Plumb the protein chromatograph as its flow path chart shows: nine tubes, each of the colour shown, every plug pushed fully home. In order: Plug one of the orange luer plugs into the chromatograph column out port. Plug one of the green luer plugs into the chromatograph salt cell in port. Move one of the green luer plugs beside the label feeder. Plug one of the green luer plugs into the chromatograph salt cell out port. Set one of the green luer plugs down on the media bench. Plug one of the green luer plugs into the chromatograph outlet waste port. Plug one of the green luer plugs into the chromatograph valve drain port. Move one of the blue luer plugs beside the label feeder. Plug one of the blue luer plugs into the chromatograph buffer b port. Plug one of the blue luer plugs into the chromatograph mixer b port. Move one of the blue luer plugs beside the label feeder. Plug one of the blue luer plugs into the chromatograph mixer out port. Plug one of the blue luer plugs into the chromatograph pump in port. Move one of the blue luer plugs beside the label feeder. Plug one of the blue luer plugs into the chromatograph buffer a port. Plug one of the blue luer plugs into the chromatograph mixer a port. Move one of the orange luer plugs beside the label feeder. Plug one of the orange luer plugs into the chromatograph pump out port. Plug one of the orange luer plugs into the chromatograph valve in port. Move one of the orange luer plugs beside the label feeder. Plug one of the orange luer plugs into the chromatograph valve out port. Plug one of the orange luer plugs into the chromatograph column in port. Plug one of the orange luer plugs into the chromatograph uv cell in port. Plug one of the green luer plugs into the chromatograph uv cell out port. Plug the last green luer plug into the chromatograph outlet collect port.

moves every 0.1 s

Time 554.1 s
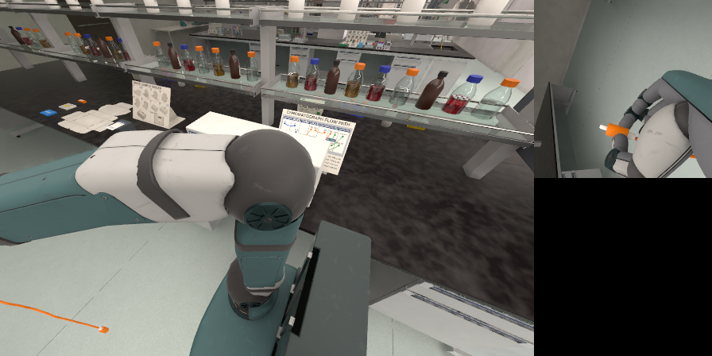C545 R356556272417495444452556567001t517535606i518557608m507546562e501532284 E434546

B489500501
hold
hold
hold
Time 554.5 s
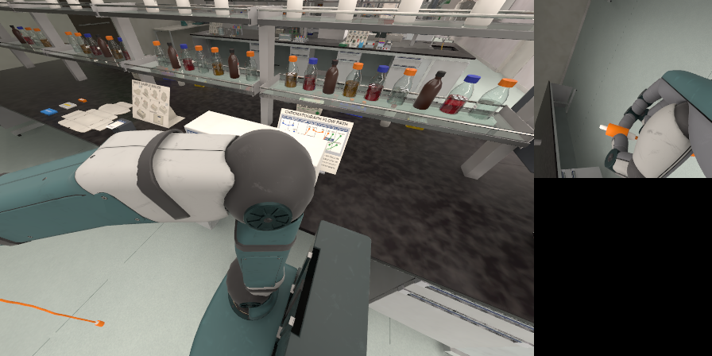C545 R356556272417495444452556567001t517535606i518557608m507546562e502532284 E434546

hold
hold
hold
hold
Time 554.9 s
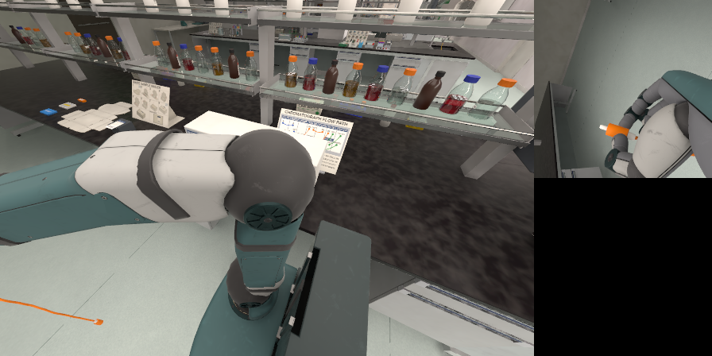C545 R356556272417495444452556567001t517535606i518557608m507546562e501532284 E434546

hold
hold
hold
hold
